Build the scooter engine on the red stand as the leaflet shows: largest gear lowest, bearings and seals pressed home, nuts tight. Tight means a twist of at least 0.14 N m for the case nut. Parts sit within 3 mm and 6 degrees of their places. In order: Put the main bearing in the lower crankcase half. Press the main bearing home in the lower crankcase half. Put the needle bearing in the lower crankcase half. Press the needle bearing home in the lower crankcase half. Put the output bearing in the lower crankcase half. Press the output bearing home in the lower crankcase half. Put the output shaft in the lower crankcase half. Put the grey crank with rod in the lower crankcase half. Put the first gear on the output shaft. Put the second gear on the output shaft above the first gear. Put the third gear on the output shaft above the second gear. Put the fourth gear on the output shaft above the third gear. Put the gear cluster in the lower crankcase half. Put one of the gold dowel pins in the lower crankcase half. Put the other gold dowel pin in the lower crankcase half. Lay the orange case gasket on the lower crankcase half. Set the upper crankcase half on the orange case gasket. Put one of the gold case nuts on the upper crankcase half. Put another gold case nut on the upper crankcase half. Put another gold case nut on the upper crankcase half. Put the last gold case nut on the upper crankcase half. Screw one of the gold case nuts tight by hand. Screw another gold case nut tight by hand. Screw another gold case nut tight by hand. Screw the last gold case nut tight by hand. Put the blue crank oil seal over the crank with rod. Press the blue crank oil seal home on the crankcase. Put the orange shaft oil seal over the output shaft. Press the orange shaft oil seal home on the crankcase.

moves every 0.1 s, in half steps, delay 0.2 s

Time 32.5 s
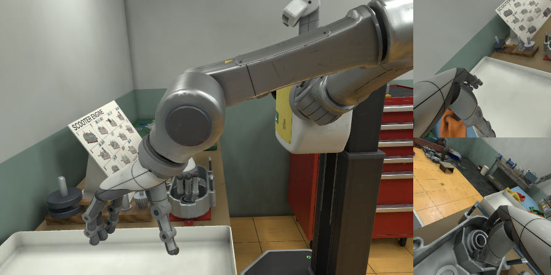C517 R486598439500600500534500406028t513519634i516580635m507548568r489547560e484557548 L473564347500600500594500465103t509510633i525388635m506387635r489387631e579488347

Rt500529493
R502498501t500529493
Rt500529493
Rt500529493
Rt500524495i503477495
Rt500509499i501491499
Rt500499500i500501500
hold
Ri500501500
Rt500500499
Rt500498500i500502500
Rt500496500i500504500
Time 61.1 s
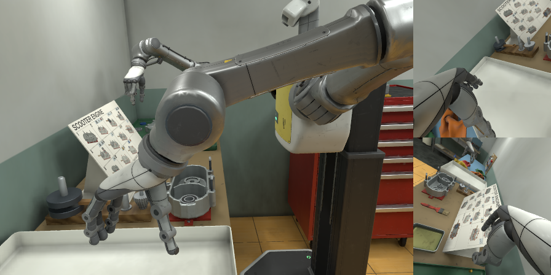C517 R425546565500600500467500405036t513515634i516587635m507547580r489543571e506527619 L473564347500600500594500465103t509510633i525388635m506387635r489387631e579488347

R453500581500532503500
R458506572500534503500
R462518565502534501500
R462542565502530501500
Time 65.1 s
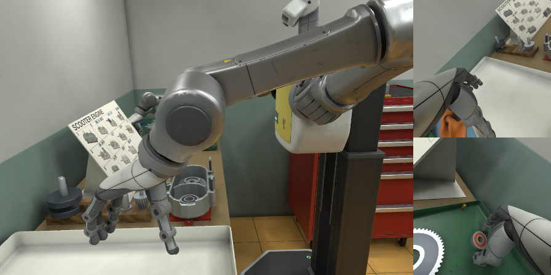C517 R405605598499600500413500451033t513516634i516585635m507547580r489543571e514553621 L473564348500600500594500465103t509510633i525388635m506387635r489387631e579488347

Ri500495500
Rt501503500i500495500
Rt501504500i500495500
Rt501504500i500499500
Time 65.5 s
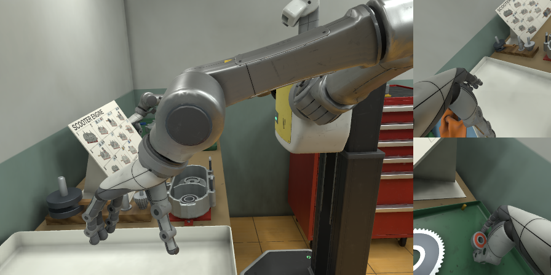C517 R405605598499600500413500451026t514520634i516578635m507547580r489543571e514553621 L473564348500600500594500465103t509510633i525388635m506387635r489387631e579488347

Rt500504499i500495499
Rt501514497i502485496m500500497r500500497
R502496501t502523495i504476493
R502478501t502525493i504475492m500500496r500500497
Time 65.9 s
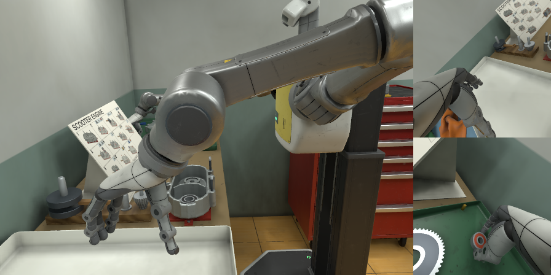C517 R405605598499600500413500451023t514522634i516576635m507547579r489543571e514553621 L473564348500600500594500465103t509510633i525388635m506387635r489387631e579488347

R503454500500496500500t502526493i503475492m500500497r500500497
R503428500500490500500t502525493m500500497r500500497e487460502
R502408501500486500500t502525493m500500497r500500497
R502394501500484500500t502525493m500500497r500501497
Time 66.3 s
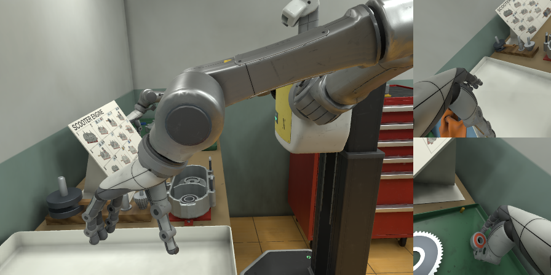C517 R405597598499600500414500448021t514523634i517575635m507547575r489543566e513548622 L473564348500600500594500465103t509510633i525388635m506387635r489387631e579488347

R503388500500482500500t502525493m500500497r500501497
R504384498500482500500t502525493m500500497r500501497
R508386491498482499500t502525493m500500497
R518392476498482499500t502525493m500501497r500501498
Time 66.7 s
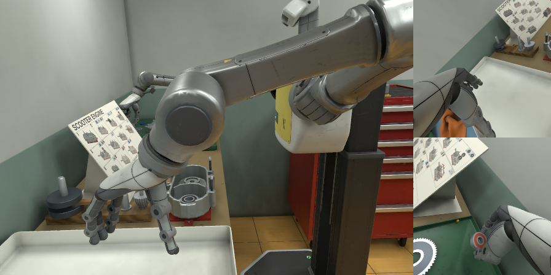C517 R405575598499600501422500438021t514523634i517575635m507547571r489545562e510538622 L473564348500600500594500465103t509510633i525388635m506387635r489387631e579488347

R531404458500482500500t502525493
R544426440500478500500t502525493m500501499r500502499e502468504
R553450427500474497500t502525493e505480504
R557474417500472497500t502525493e503494503
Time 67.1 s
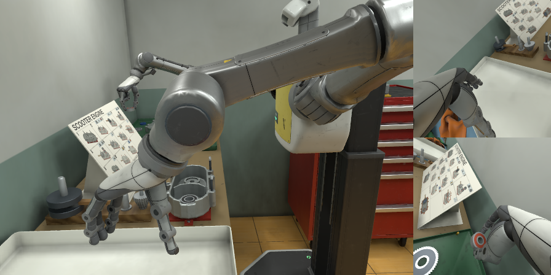C517 R409557591499600500429499429022t514523634i517575635m507548568r489546560e509531622 L473564348500600500594500465103t509510633i525388635m506387635r489387631e579488347

R561490412498472499500t502525493e506502505
R564498408498476499500t502525493e505508504
R566500406498478499500t502525493e502510501
R564502405498480499500t502525493
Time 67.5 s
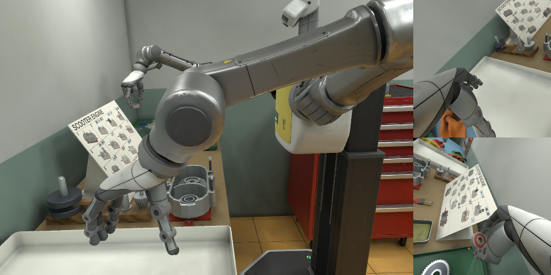C517 R423552571499600501446500416022t514523634i517575635m507548568r489547560e512528624 L473564348500600500594500465103t509510633i525388635m506387635r489387631e579488347

R564502405498480499500t502525493
R566502403498480499500t502525493
R567502405498480499500t502525493
R566500406498480499500t502525493
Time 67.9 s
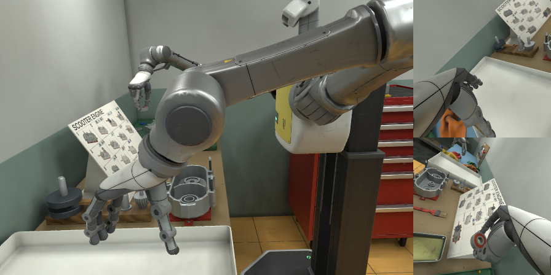C517 R436552551499600501459501409022t514523634i517575635m507548568r489547560e511530623 L473564347500600500594500465103t509510633i525388635m506387635r489387631e579488347

R566500406498480499500t502525493
R564500405498480499500t502525493
R566500406498480499500t502525493
R566500406498480499500t502525493e466504463
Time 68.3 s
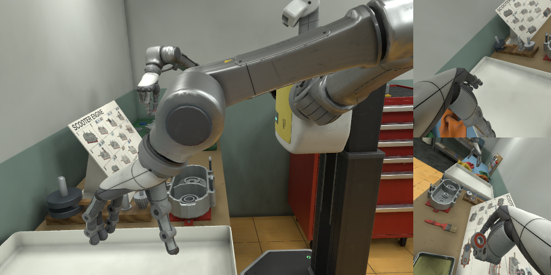C517 R449552531499600501473501404022t514523634i517575635m507548568r489547560e506531619 L473564347500600500594500465103t509510633i525388635m506387635r489387631e579488347

R566500406498480499500t502525493e465502459
R564498408497480500500t502525493
R564498408497480500500t502525493
R564500408498480499500t502525493
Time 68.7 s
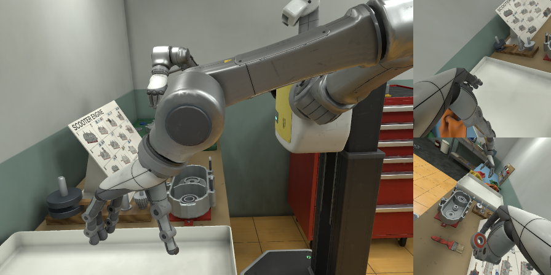C517 R461552514499600501485501401022t514523634i517575635m507548568r489547560e501532613 L473564347500600500594500465103t509510633i525388635m506387635r489387631e579487347

R563498409498480499500t502525493
R557502422498474499500t502525493
R551508433498468499500t502525493
R548526433498470499500t502525493
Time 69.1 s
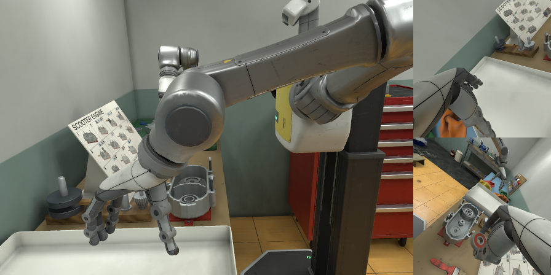C517 R475553492500600501503501400022t514523634i517575635m507548568r489547560e490533597 L473564347500600500594500465103t509510633i525388635m506387635r489387631e579487347

R549548431500478500500t502525493
R541572443499484502500t502525493
R530586460497486500500t502525493
R517588480497486500500t502525493
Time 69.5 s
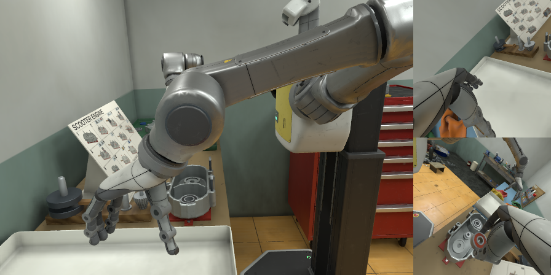C517 R484562478500600501521501402022t514523634i517575635m507548568r489547560e485539585 L473564347500600500594500465103t509510633i525388635m506387635r489387631e579487347

R507580495498488499500t502525493
R503566503500490500500t502525493
R503554503499492502500t502525493
R502538501499494502500t502525493
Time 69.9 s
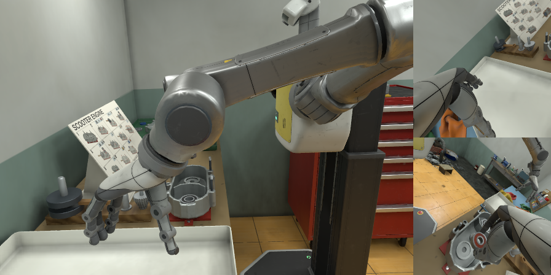C517 R486580476500600501529500404022t514523634i517575635m507548568r489547560e487550583 L473564348500600500594500465103t509510633i525388635m506387635r489387631e579487347

R502528501500496500500t502525493
R502512501t502525493
Rt502525493
Rt502525493
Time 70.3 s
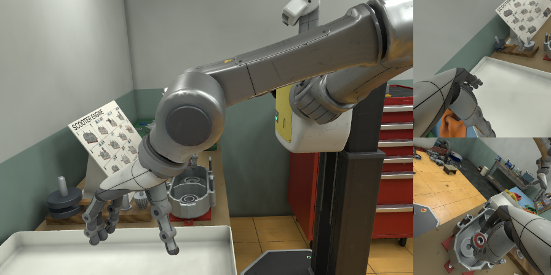C517 R486586475500600500533500405022t514523634i517575635m507548568r489547560e488554582 L473564347500600500594500465103t509510633i525388635m506387635r489387631e579487347

Rt502525493
Rt502525493
Rt502525493
Rt502525493
Rt502525493
Rt502525493
Rt502525493
R503500503t502525493
R503508503t502525493
R505518504t502525493
R505526504t502525493
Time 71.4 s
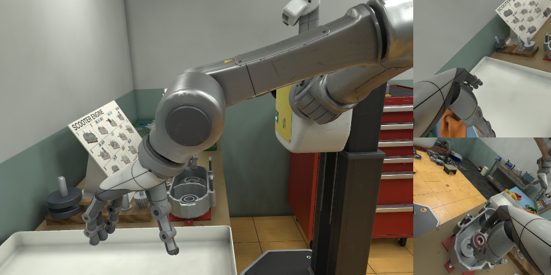C517 R486586475500600500532500405022t514523634i517575635m507548568r489547560e488554583 L473564347500600500594500465103t509510633i525388635m506387635r489387631e579487347

R503530503t502525493
R502526501t502525493
R503522500t502525493
R502516501t502525493
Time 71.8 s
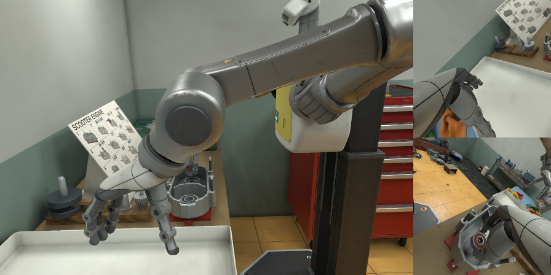C517 R486593476500600500532500405022t514523634i517575635m507548568r489547560e490558583 L473564347500600500594500465103t509510633i525388635m506387635r489387631e579487347

R502510501t502525493
R502504501t502525493
R503500503499498502500t502525493
Rt502525493
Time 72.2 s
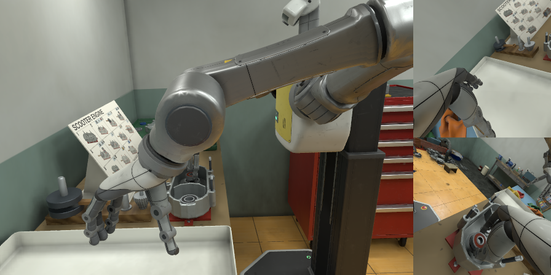C517 R486596476500600500532500405022t514523634i517575635m507548568r489547560e491560583 L473564347500600500594500465103t509510633i525388635m506387635r489387631e579487347

Rt502525493
R502498501t502525493
R502502501t502525493
R502506501t502525493
R503510500t502525493
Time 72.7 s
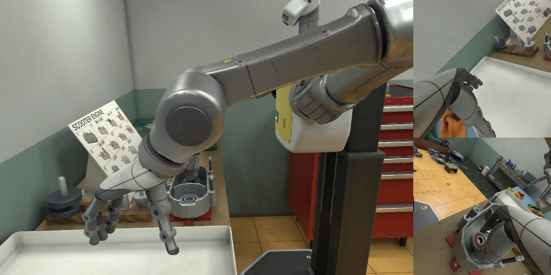C517 R486596476500600500533500406022t514523634i517575635m507548568r489547560e491560583 L473564347500600500594500465103t509510633i525388635m506387635r489387631e579487347

R503510500t502525493
R502508501502502501500t502525493
R502508501t502525493
R503504503500500500500t502525493
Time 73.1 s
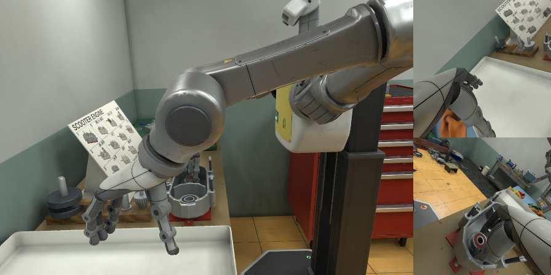C517 R486598475500600500533500406022t514524634i517575635m507548568r489547560e491561583 L473564347500600500594500465103t509510633i525388635m506387635r489387631e579487347

R502498501500500500500t502525493
R502498501t502525493
Rt502525493
Rt502525493
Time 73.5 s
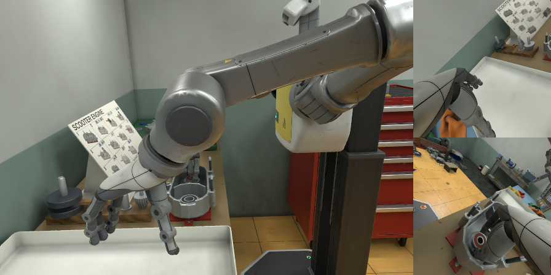C517 R486599475499600500532501405022t514523634i517575635m507548568r489547560e491562583 L473564347500600500594500465103t509510633i525388635m506387635r489387631e579487347

Rt502525493
Rt502525493
Rt502523494i503477493
R502498504t500510498i501490498
Rt500499500i501500500
R503500503i500501500
Rt500499500
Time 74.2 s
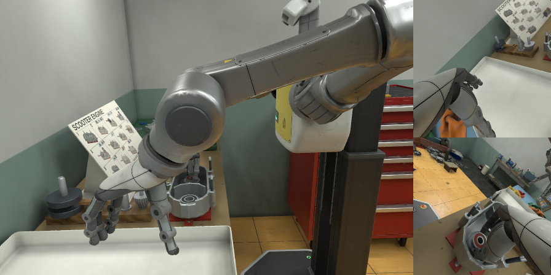C517 R486599475499600500532501405022t514523634i516575635m507548568r489547560e491562583 L473564347500600500594500465103t509510633i525388635m506387635r489387631e579487347

Rt500499500
Rt500498500i500501500
Rt499496500i500503500
hold
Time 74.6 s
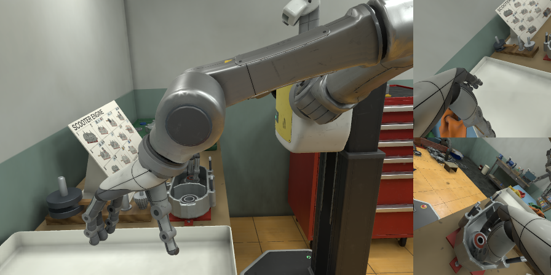C517 R486599475499600501532501405025t514522634i516577635m507548568r489547560e491562583 L473564347500600500594500465103t509510633i525388635m506387635r489387631e579487347

Rt499495500
R500498503
R499492504
R500484506t499495500
R499480507t499494499i500499500
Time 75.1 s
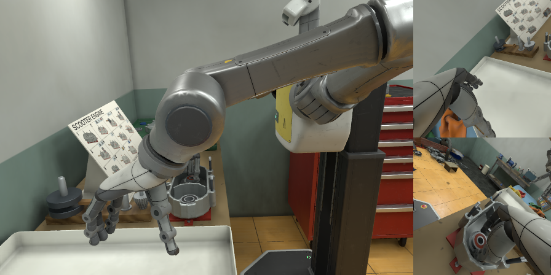C517 R487599475499600501532501405027t514521634i516580635m507548568r489547560e491561583 L473564347500600500594500465103t509510633i525388635m506387635r489387631e579487347

R499478507
R498484506t499493500
hold
hold
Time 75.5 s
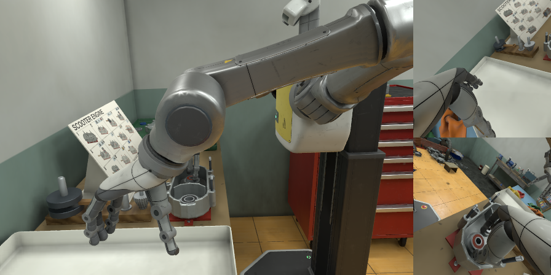C517 R486595476499600501532501405029t513519633i516579635m507548568r489547560e491560583 L473564347500600500594500465103t509510633i525388635m506387635r489387631e579487347

Rt499497501m500499506r500498505
Rt500503501i500496500m500499512r500497511
Rt501507501i500493500r500497510
Rt502510500i500491500
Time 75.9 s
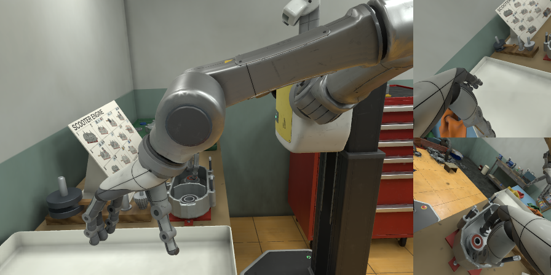C517 R486595476499600501532501405029t513517634i516579635m507547572r489545563e490559583 L473564347500600500594500465103t509510633i525388635m506387635r489387631e579487347

Rt502511500i500490500
Rt502511500i500495500
Rt500501500
Rt500507498i501491498m500500499r500500499
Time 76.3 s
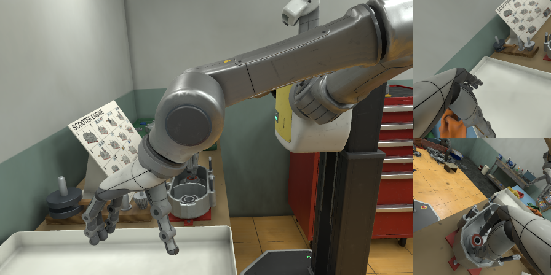C517 R486595476499600501532501405012t515529634i516568635m507547580r489543571e490559584 L473564347500600500594500465103t509510633i525388635m506387635r489387631e579487347

Rt500501500i500498500m500500501r500501500
Rt501503500
Rt500504499i501496499m499500500
Rt500499500i500501500m499500500
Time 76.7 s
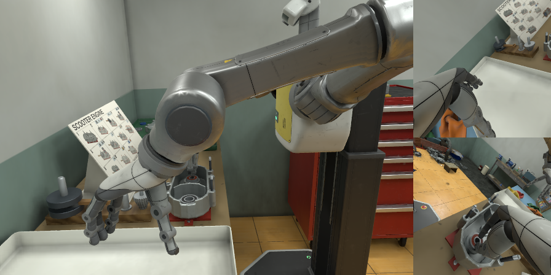C517 R486595476499600501532501405005t516534634i517564635m507547580r489544571e490559584 L473564347500600500594500465103t509510633i525388635m506387635r489387631e579487347

Rt500499500i500501500r500499500
Rt500507498i500494498m500500498r500500498
Rt501516495i502485494m501500496r500500497
Rt501519494i503482493r500500497
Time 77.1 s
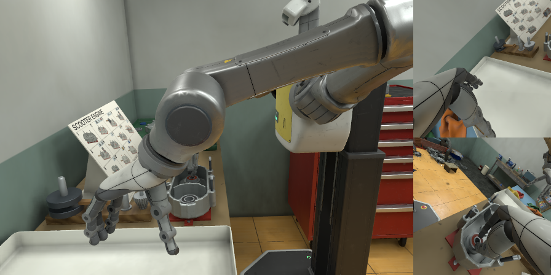C517 R486595476499600501532501405004t516535634i517563635m506548580r489544571e490559584 L473564347500600500594500465103t509510633i525388635m506387635r489387631e579487347

Rt498493503i498510503m500500502r500500502
Rm500500502
R502502501m500500502
R502508501m500499501
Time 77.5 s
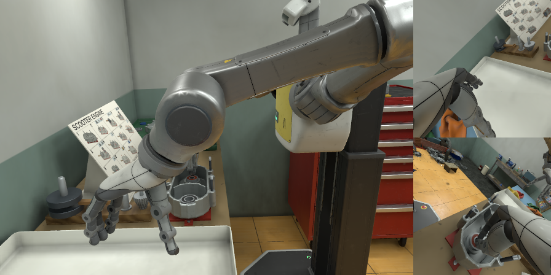C517 R486595476499600501532501405000t517540633i518559634m507547578r489544570e490559584 L473564347500600500594500465103t509510633i525388635m506387635r489387631e579487347

R503512503
R503512503
R503516503
R503522503
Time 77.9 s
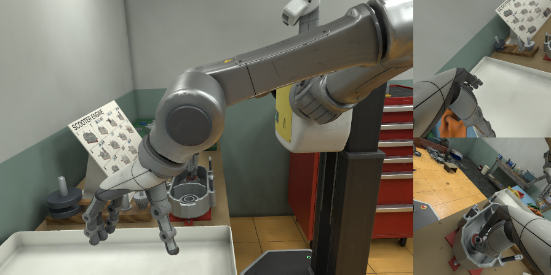C517 R486596476499600500532500405004t516535635i517565635m507547580r489544571e491560584 L473564347500600500594500465103t509510633i525388635m506387635r489387631e579487347

R502526504
R502530504t500502499i499503501
R502532507i499505502
R502534507t501504499
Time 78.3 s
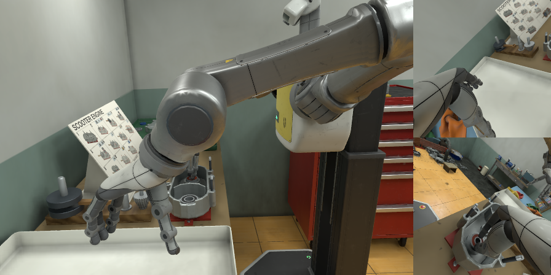C517 R486596475499600499532499405005t516533635i517563634m507547580r489544571e491561584 L473564347500600500594500465103t509510633i525388635m506387635r489387631e579487347

Rt501507498i499504501
Rt502515496i501495499m500500498r500500498
R502534507t502523493i502487496m500500496r500500497
Rt503529490i503481493r500500497
R499500502500500500500t503529490m500500497r500500497
R500498503503500500500t503528490m500500497r500500497
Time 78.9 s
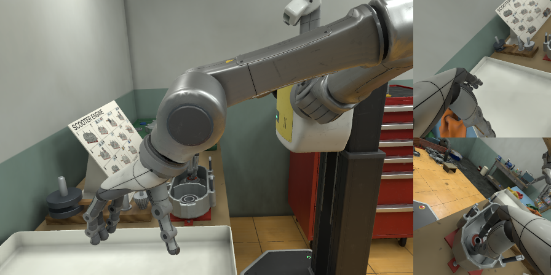C517 R486597475499600499532499405006t516532635i517562634m507547577r489544569e491561584 L473564347500600500594500465103t509510633i525388635m506387635r489387631e579487347

R507492498501498498500t500498500i497517506m500500502r500499504
R510468498503500500500t499492501i497521507m500501504
R510434498500506500500t498489500i497521505r500500504
R498410496500510500500t499492500m500500502
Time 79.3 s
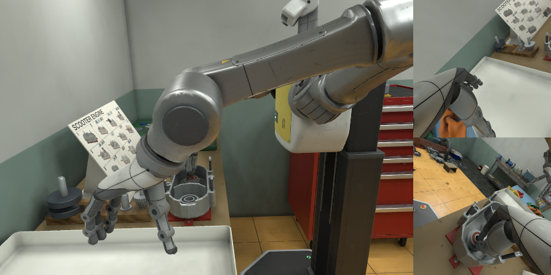C517 R485597477500600500532500405000t516538634i519552630m507547575r489543568e491560584 L472564348500600500594500465103t509510633i525388635m506387635r489387631e579488347

R485404490500510500500t499497500
R464418471500512500500m500499501
R444442451500514500500t500501500
R429466438501516498500
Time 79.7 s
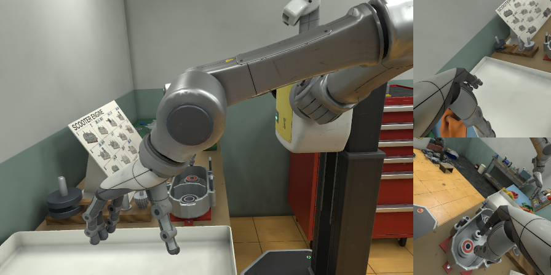C517 R485580475499600501527501404015t515528634i516572635m507547580r489543571e487550582 L473563347500600500594500466103t509510633i525388635m506387635r489387631e579487347

R423482433500516500500
R419494432500514500500
R419500432499514502500
R420502433500512503500
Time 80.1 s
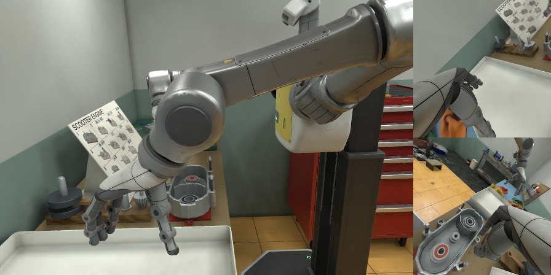C517 R470571462501600502517501401015t515529634i516572635m507547580r489543572e482543569 L473564347500600500594500465103t509510633i525388635m506387635r489387631e579487347

R422502435500512503500
R428502440500512503500
R437502448499510504500
R449504458499508504500
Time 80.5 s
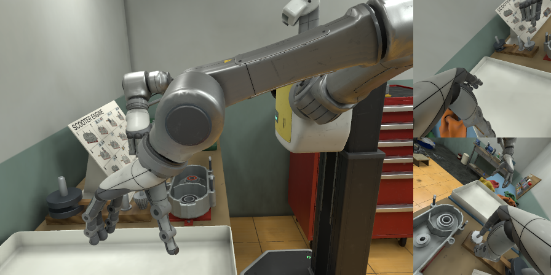C517 R451572446502600502507502400015t515529634i516572635m507547580r489543572e480538547 L473564347500600500594500465103t509510633i525388635m506387635r489387631e579487347

R459508467499508504500
R476516479499508502500
R489522491
R496518499
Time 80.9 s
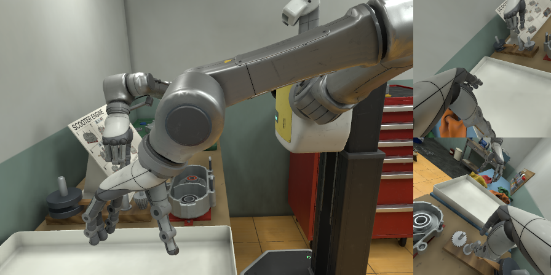C517 R442572438501600502502502400015t515529634i516572635m507547580r489543572e480536538 L473564347500600500594500465103t509510633i525388635m506387635r489387631e579487347

hold
R503500503500500503500
hold
hold
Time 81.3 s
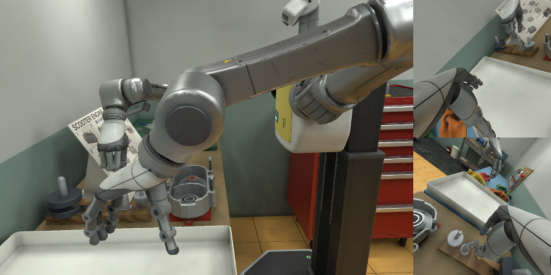C517 R440576437501600502499502400015t515529634i516572635m507547580r489543572e481538536 L473564347500600500594500465103t509510633i525388635m506387635r489387631e579487347

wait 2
R502498501
hold
R500506503497500500500
R500518506494502500500
R500528506
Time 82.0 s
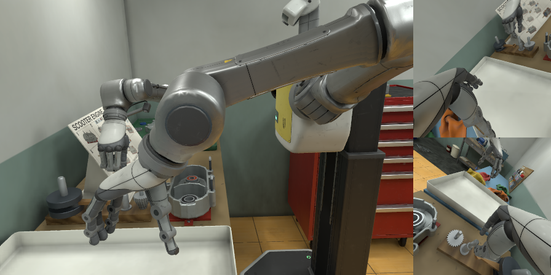C517 R440576437500600502499502400015t515529634i516572635m507547580r489543572e481538536 L473564347500600500594500465103t509510633i525388635m506387635r489387631e579487347

R502528504
R502524501
R502516501i500499500
R503510503t501504500i500496500
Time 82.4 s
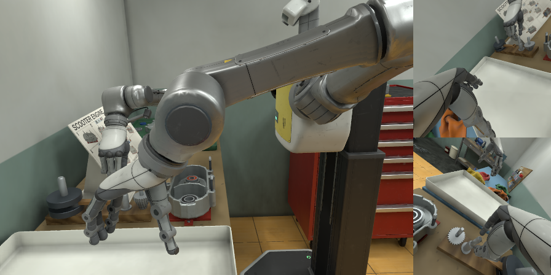C517 R439582437501600500499500400015t515529634i516572635m507547580r489543572e481543537 L473564347500600500594500465103t509510633i525388635m506387635r489387631e579487347

Ri500495500
Rt500504500i500495500
Rt500503500i500495500
Rt501503500i501495500
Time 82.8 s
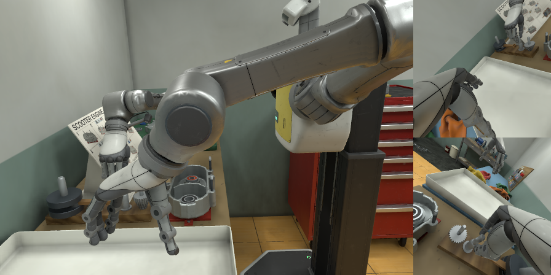C517 R439584437500600500499500400009t516532634i516568636m507547580r489543572e481543537 L473564347500600500594500465103t509510633i525388635m506387635r489387631e579487347

Rt500503500i500499500
Rt501504500
hold
Rt501504500
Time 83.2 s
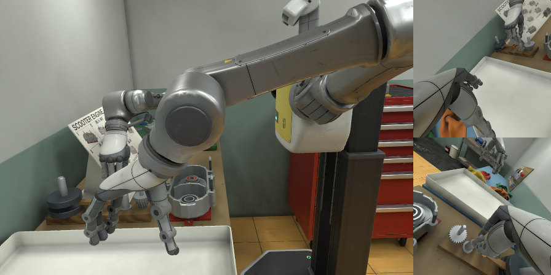C517 R439584437500600500499500400004t516535634i517565636m507547580r489543572e481543537 L473564347500600500594500465103t509510633i525388635m506387635r489387631e579487347

Rt500503499i501494498
Rt501507498i502489497m500500497r500500497
R503498500t500507498
Rt500508498m500500496r500500497
Rt500509497m500500497r500500497
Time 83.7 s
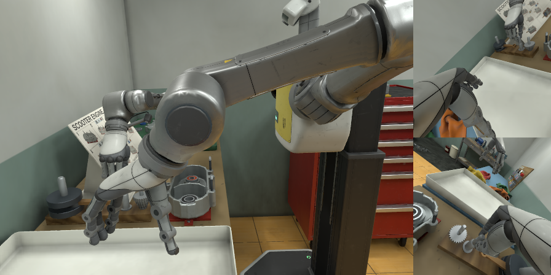C517 R439584437500600500499500400001t516538634i517564635m507547578r489543570e481543537 L473564347500600500594500465103t509510633i525388635m506387635r489387631e579487347

Rt501509497m500500497r500500497
Rt501509497i501491497m500500497r500500497
Rt501510497i501490497m500500497r500501497
Rt501510497m500500497r500501497
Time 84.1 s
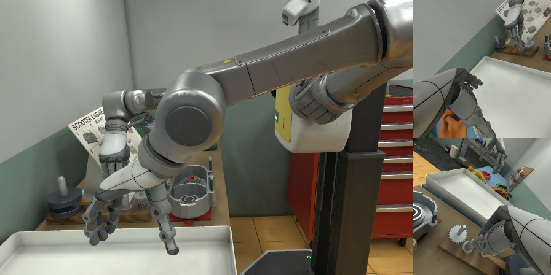C517 R439584437500600500499500400001t516538634i517564635m507547574r489543566e481543537 L473564347500600500594500465103t509510633i525388635m506387635r489387631e579487347

Rt501510497m500500497r500501497
R503496503t501511497i502489497m500500497
Rt501511496i502489496m500501497r500501498
Rt501512496
